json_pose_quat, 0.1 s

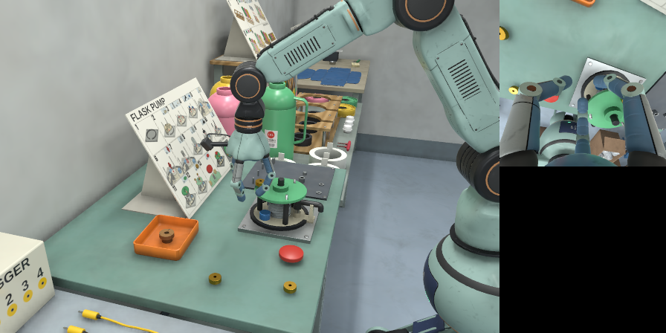R 470 89 119, 1 -1 -100, -17 -98 1, 37, tips 0 -27 147, 23 13 147, -23 13 146. Base. Camera 222 915 568, 26 -87 -41, -96 -29 1
{"arm": {"position": [0.470, 0.089, 0.119], "rotation": [0.005, 0.996, -0.087, 0.004], "gripper": 0.037, "thumb": [0.000, -0.027, 0.147], "index": [0.023, 0.013, 0.147], "middle": [-0.023, 0.013, 0.146]}, "base": [0.000, 0.000, 0.000]}

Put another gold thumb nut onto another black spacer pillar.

{"arm": {"position": [0.472, 0.125, 0.106], "rotation": [0.000, 0.991, 0.135, 0.003], "middle": [-0.023, 0.014, 0.146]}}
